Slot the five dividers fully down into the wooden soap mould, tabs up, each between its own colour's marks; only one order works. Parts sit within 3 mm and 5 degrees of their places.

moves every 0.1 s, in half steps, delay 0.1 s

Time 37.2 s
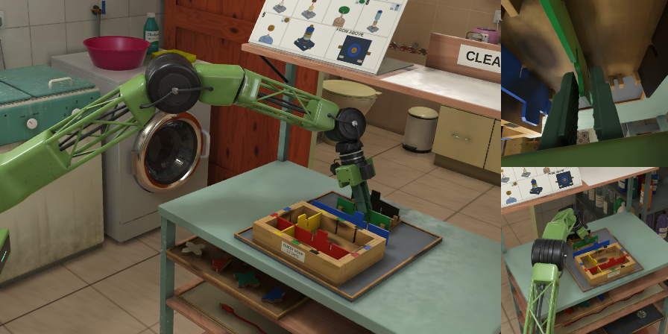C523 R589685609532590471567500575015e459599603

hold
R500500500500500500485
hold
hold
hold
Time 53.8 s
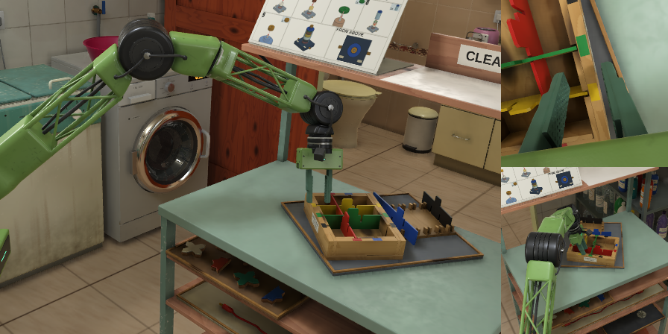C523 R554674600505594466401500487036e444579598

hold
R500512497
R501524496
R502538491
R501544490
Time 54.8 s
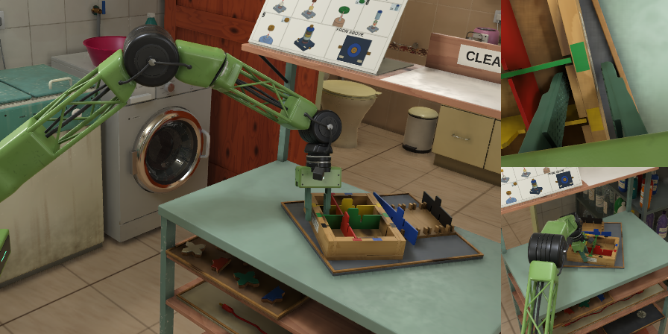C523 R554685597505594466401500487036e447582598

R501500498500500500464
hold
hold
hold
hold
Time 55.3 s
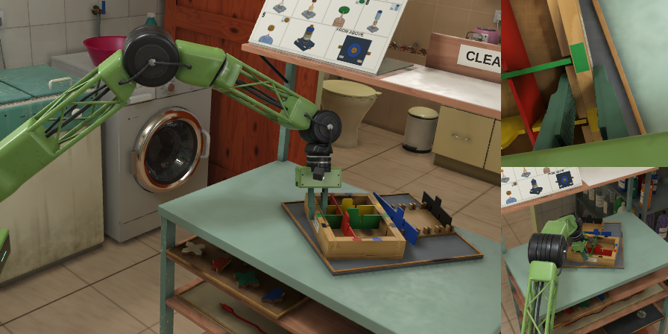C523 R555685597505594466401500487020e447582597

hold
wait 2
R498500499
R497500497
R494502492500496500500
R491502486500494500500
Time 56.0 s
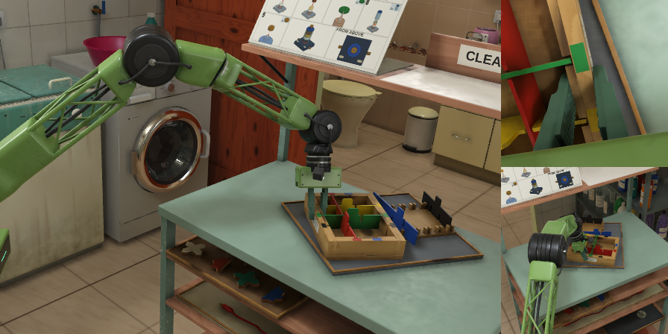C523 R554685597505594466401500486020e446581597

R487502481500492500500
R487502478500492500500
R484502473500492500500
R481502470500492500500
R478502468500490500500
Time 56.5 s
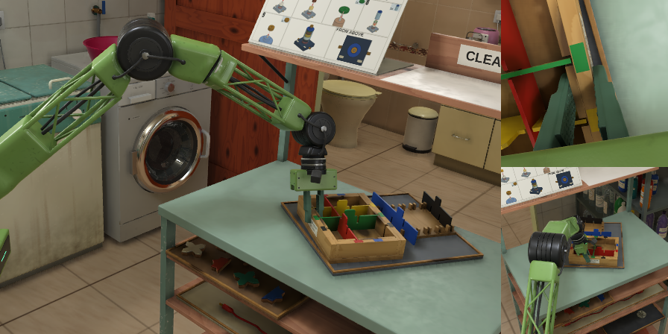C523 R551685592509594467403500474020e443577594

R476502463500490500500
R476502461500492500500
R476502461500488500500
R476502461500486500500
R476502461500482500500
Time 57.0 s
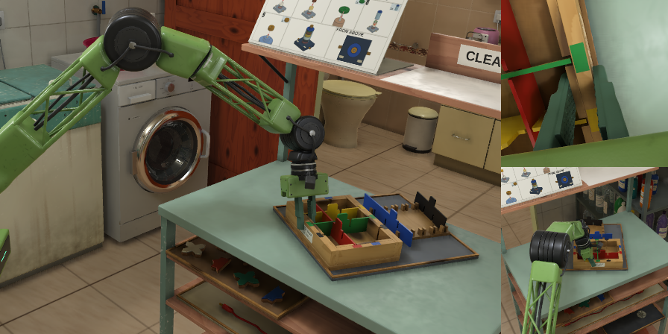C523 R546685582513594468407500463020e437570588

R477502459500480500500
R479502460500480500500
R480502462500480500500
R480502462500480500500
R480502465500478500500
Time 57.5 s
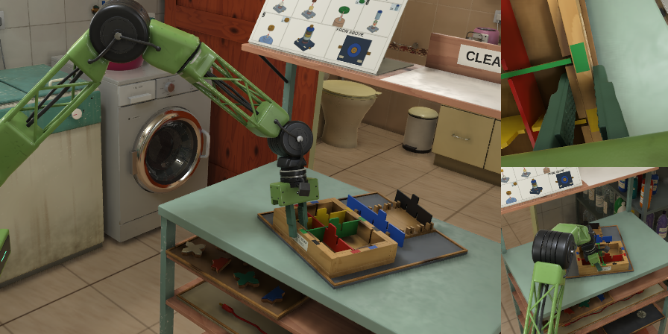C523 R540685572517594470414500450020e432565582

R482502466500480500500
R484502470500482500500
R485502471500482500500
R488502474500482500500
R490502478500484500500
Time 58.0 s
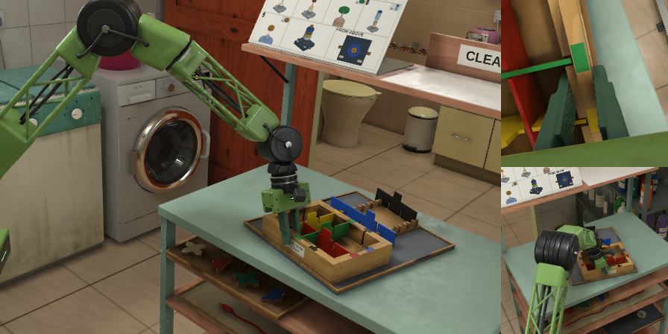C523 R536685565521594473421500439020e428561577

R492502482500486500500
R493502486500488500500
R496502489
R497502492502492501500
hold
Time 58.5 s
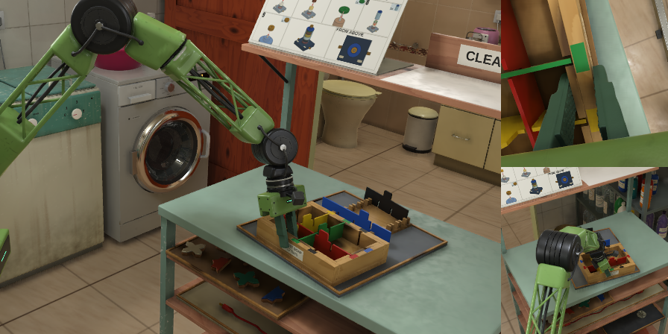C523 R535685562522594474424500435020e426560575

hold
hold
hold
R497504497503492500500
R495504496501490498500
R492504493501488498500
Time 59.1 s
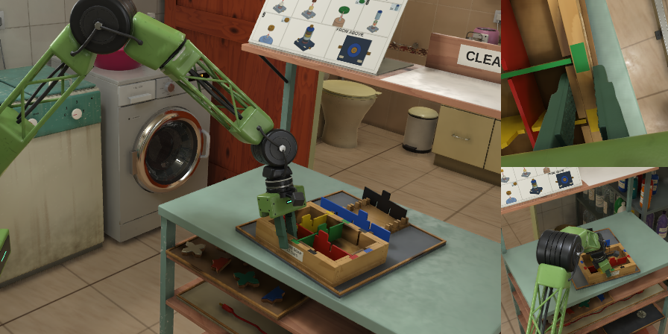C523 R534685561523594474425500434020e426559575

R492504493502486501500
R491504492502486501500
R491504492502486501500
R491504489502486501500
R491504489502486501500
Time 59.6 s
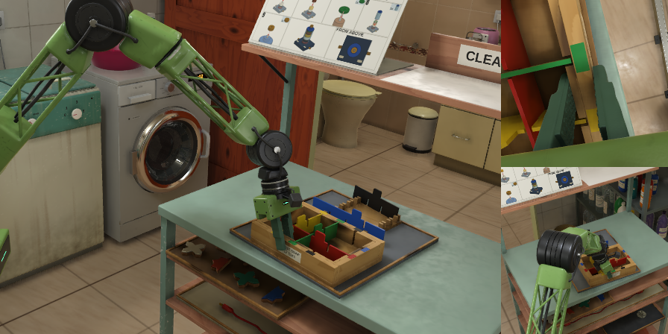C523 R533685559524594476430500429020e424558573

R492504491502488501500
R494504495502490501500
hold
R497504497502492501500
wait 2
R500500500500500500500
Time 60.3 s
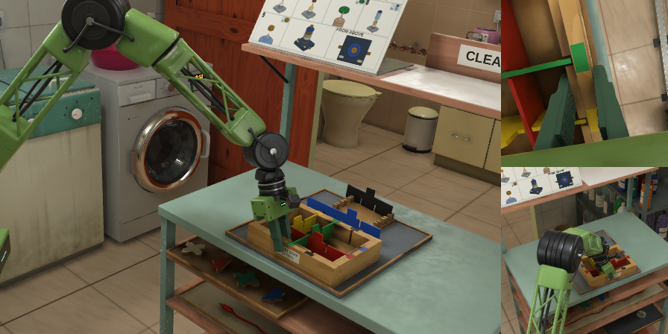C523 R532685558525594477432500427020e423557572

hold
hold
hold
R500500500500500500500
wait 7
R500500500500500500516
hold
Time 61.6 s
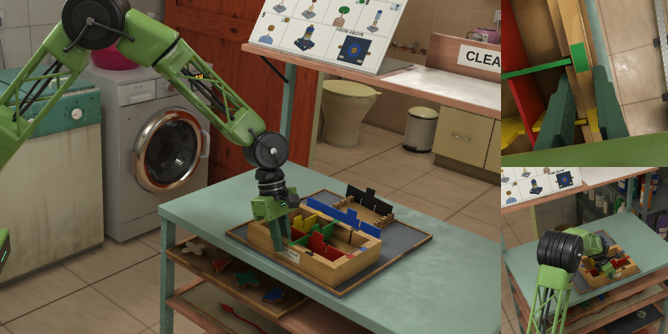C523 R532685558525594476431500428020e423557572

hold
hold
R500498500
R502488501502494501500
R499474502503496500500
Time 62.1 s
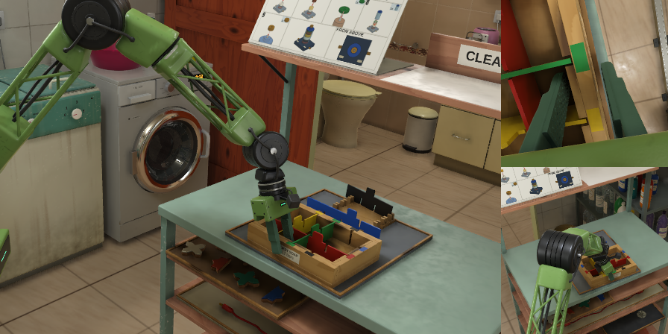C523 R532685558525594476431500428036e423557572

R499458502
R502444501
R512448508
R521462518
R542482537497500500500
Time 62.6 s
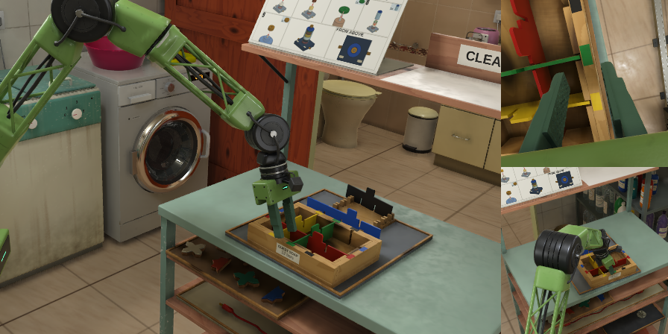C523 R532674559526594478432501427036e418553572

R562494551497500497479
R581502568
R592500577498502499500
R599502584497502497500
R599502584
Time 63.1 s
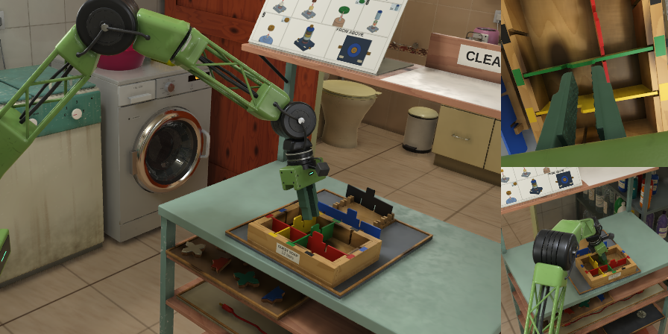C523 R553671577526593476431500427015e434567584

R592502577498500496500
R581504568498500496500
R563506555
R545510539
R525508519
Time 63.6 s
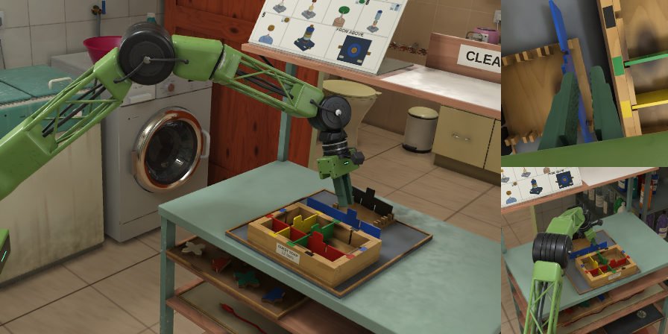C523 R575673595527593474431500427015e448583594

R510504506
R501502498498500499500
hold
hold
hold
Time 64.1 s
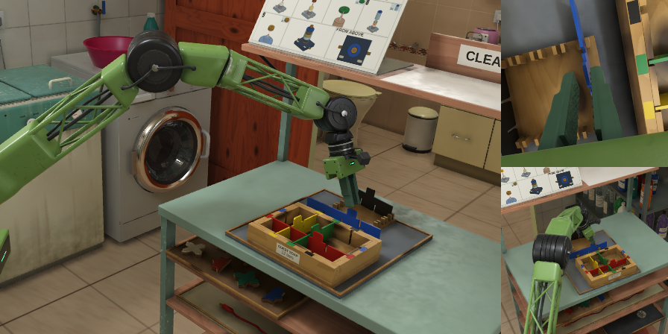C523 R577674597528592473431500427015e449584594

hold
R501512498
R504524495
R507540492
R507546492
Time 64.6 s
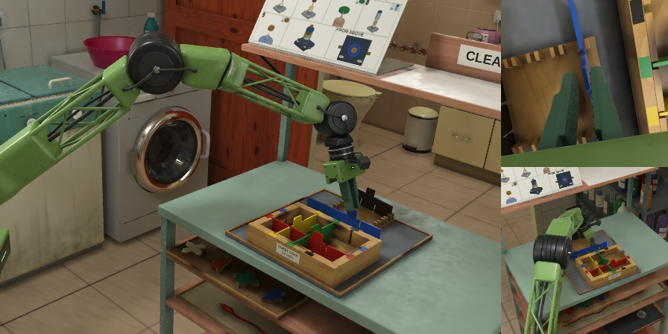C523 R578678596528592473431500427015e451586594

R505542494
R504530495
R503514497
hold
R500500500
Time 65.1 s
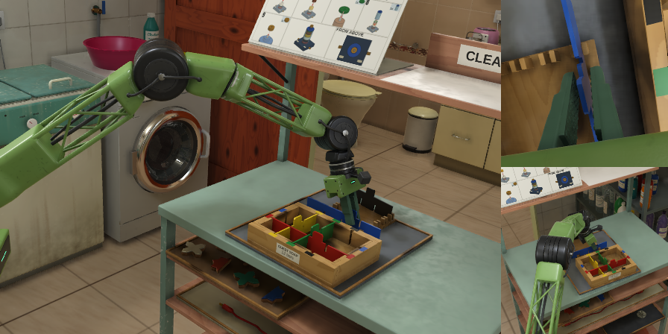C523 R579685595528592473431500427015e453589594

R500500500500500500485
hold
hold
hold
hold
hold
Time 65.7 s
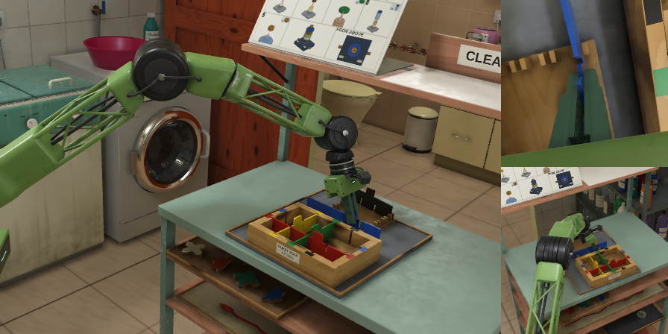C523 R579685595528592473431500427003e453589594

hold
hold
R500486500
R500472500
R500456500
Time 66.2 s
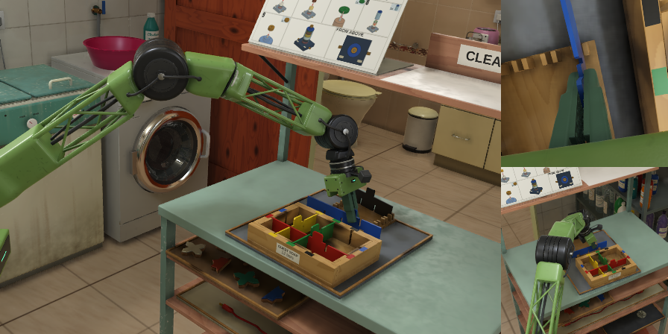C523 R579682595528592473431500427003e452588594

R498450499
R489454485
R478466468
R463482442
R451494423
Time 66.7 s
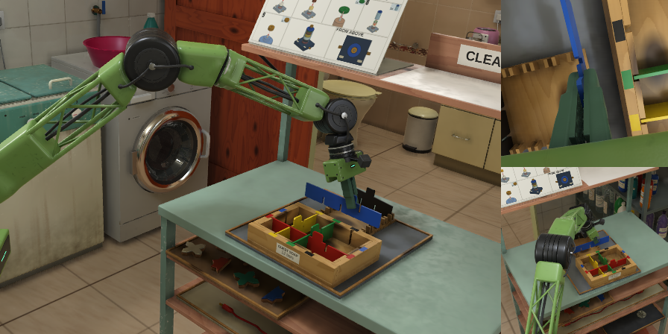C523 R574672588528592473431500427003e447580589

R444498412
R445500417
R457500436
R471498457
R486500480
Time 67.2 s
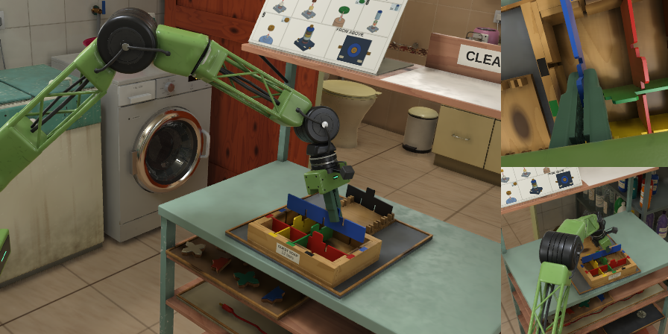C523 R562672568528592474431500427003e437569579

hold
R500500500
hold
R500500500
hold
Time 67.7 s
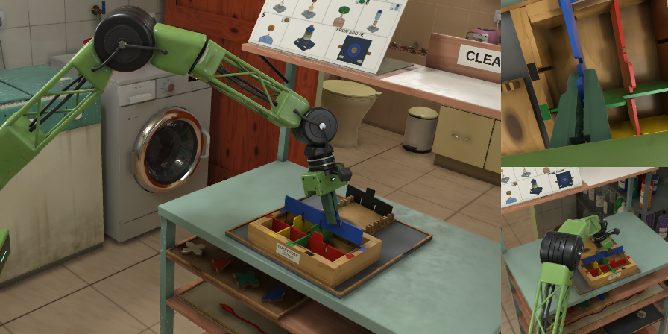C523 R561672568528592473431500427003e437569578

R502502501
R502506501500502500500
R500510503
R499512502
R500510500
R500512500
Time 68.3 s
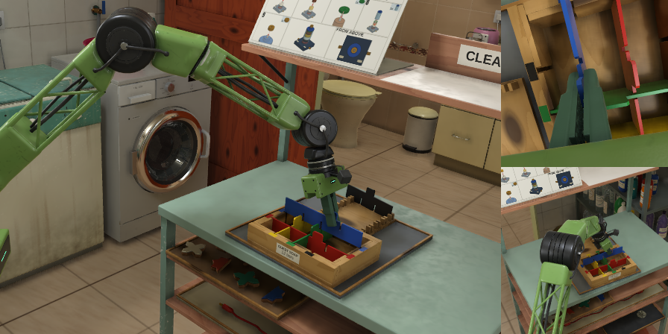C523 R561674568528592473431500428003e438570579

R500512500
R500510500
R500510500
R500512500
R500512500
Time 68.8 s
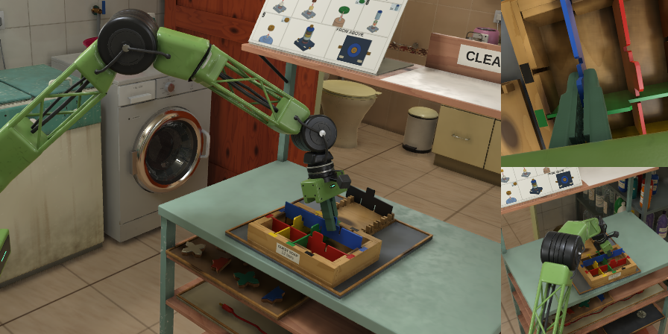C523 R561677568528592473431500428003e439571579

R500510500
R500510500
R500512500
R500512500
R500510500
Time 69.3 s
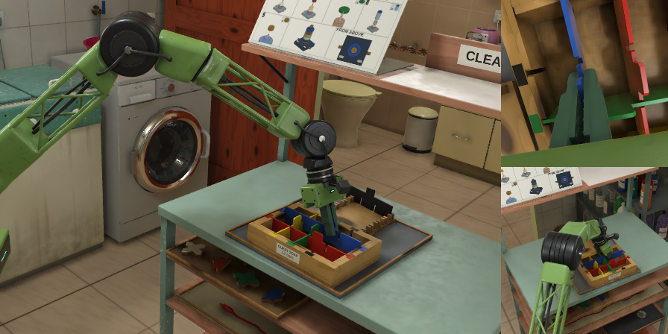C523 R561681568528592473431500428003e440572579

R500510500
R500510500
R499510502
R499510502
R500508500
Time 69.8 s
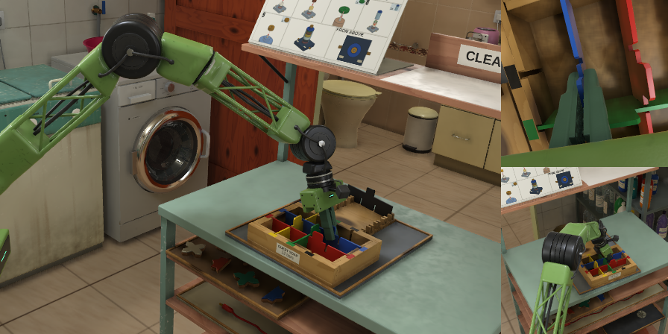C523 R561684568528592473430500428003e441573579

R500500500
hold
hold
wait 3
R500500500500500500510
R501500498500500500509
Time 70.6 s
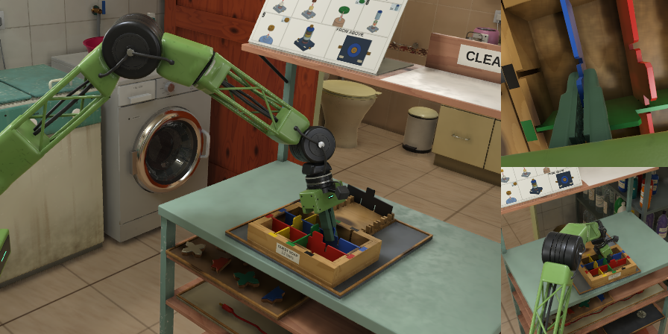C523 R561684568528592473431500428003e441573579

hold
R500500500
hold
R500492500
R500478500
R500460500
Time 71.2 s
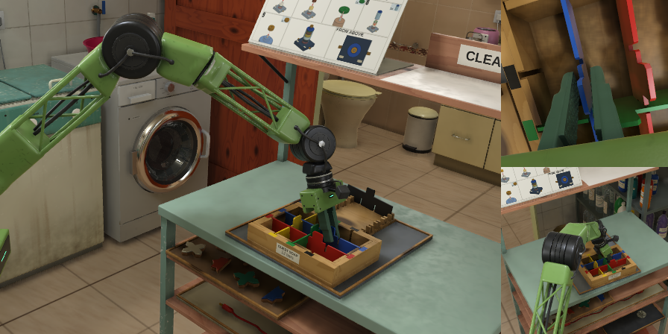C523 R561683568528592473431500428015e441573579

R500446500
R502446501
R502458504
R510476516
R516490533500502500500
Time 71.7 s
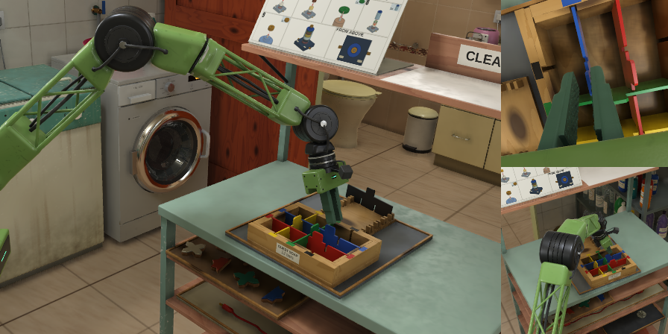C523 R562670569528592473431500428015e437569579

R528500553498504499500
R539500571498504499500
R549502587498504499500
R554502600497506497500
R559500609497506497500
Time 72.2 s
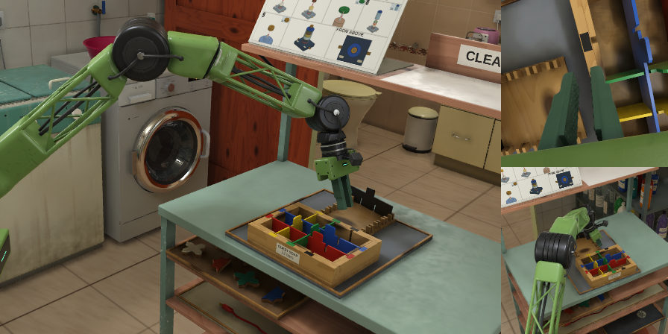C523 R573670590528591471427500431015e446580591

R560500613500506497500
R560502611500506497500
R559502606497506497500
R554504597497506497500
R545508582497506497500
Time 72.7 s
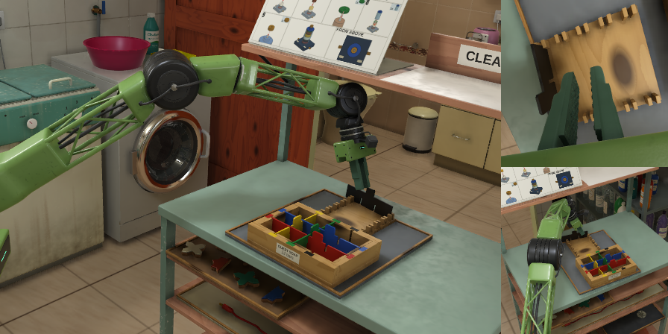C523 R589670620527591467424500436015e460603610

R536510563
R527516548500502497500
R516514527
R508512509
R503506500
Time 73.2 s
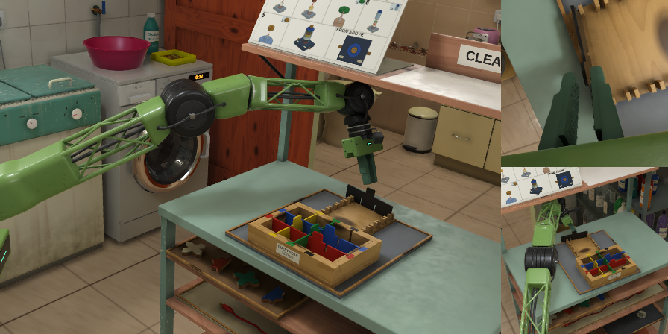C523 R595673631528590466422501437015e467619618

hold
R500502500
hold
hold
R501508498500498500500
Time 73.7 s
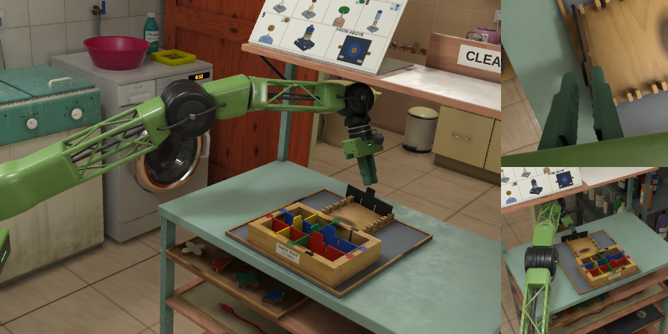C523 R595673631528590466422501437015e467619618

R504518495499496502500
R507532492499496502500
R509546489
R508544491500498500500
R507536492
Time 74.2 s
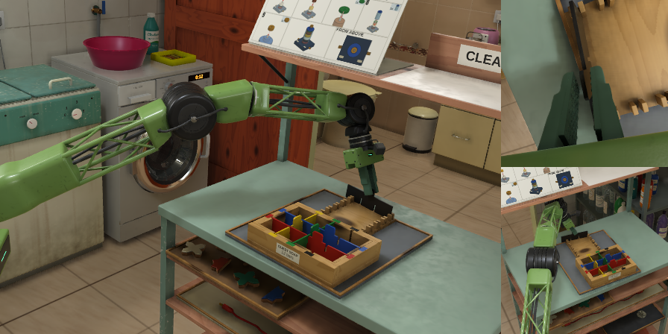C523 R596681629528590466424500435015e468620617

R504518495
R501506498
hold
R500500500500500500485
R500500500
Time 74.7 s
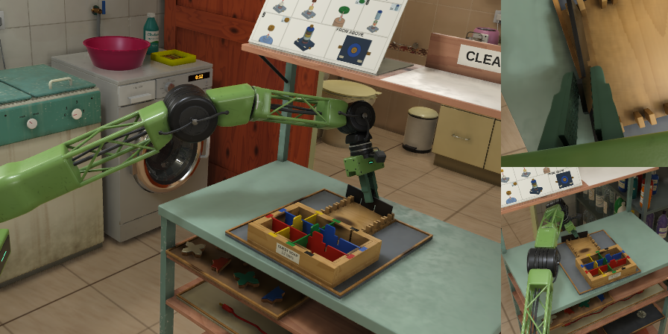C523 R597685628528590467424500435015e468621616

hold
hold
hold
R503500503501498498500
hold
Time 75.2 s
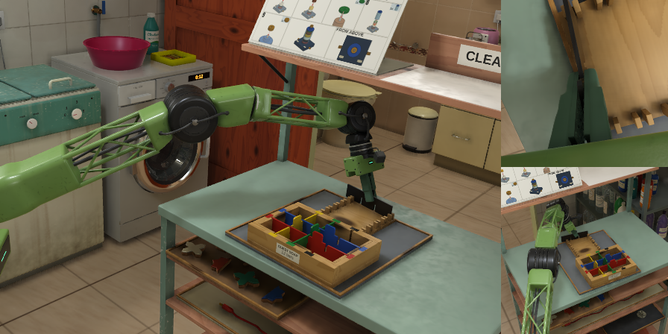C523 R596685627527590466423499436003e469622616

hold
R503484505
R503466505
R503444503
R503434497500500497500
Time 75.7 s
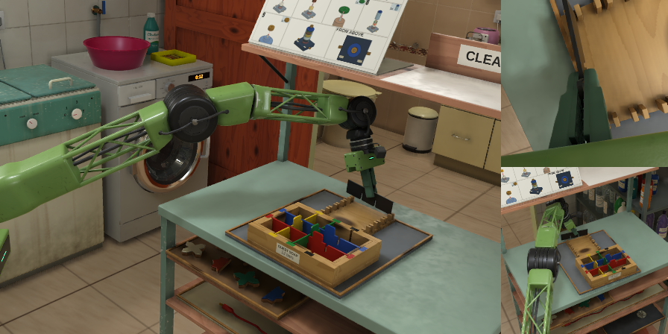C523 R597679628528590467424500435003e468621616

R490436481501510498500
R480456465500520500500
R469472444499532502500
R461488429499540502500
R451494413500550500500
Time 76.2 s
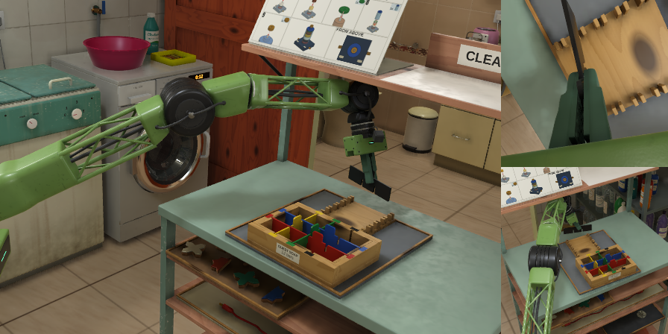C523 R592668619522590462413500451003e467616613

R445492402500556500500
R442494396500560500500
R436496391500566500500
R434496390500568503500
R436500391500566503500
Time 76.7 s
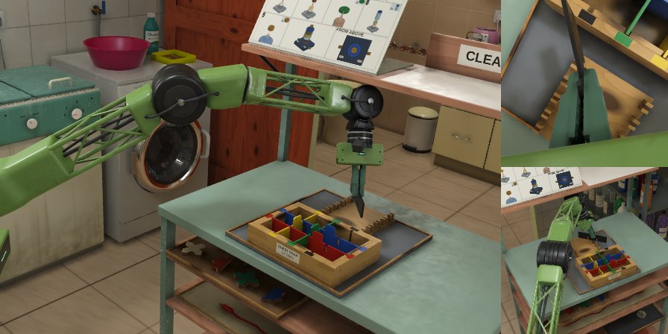C523 R574666588496590457401501511003e463603596

R438502398499562502500
R441498406500558500500
R449504419502552501500
R458506429502546501500
R468510446500536500500
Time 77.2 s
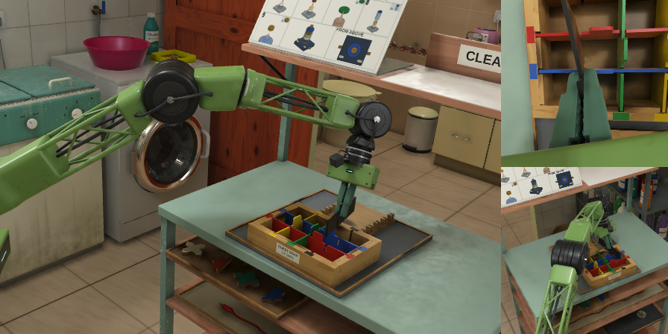C523 R560667565476590464417500556003e461598582

R476514461500524500500
R486518477499514502500
R495518490
R500514500500502500500
R500508500
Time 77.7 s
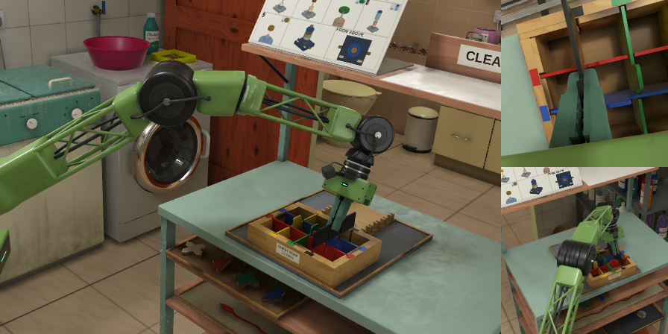C523 R556671558470590468428500569003e461597575

hold
hold
R500500500
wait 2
R502504501
R500508503
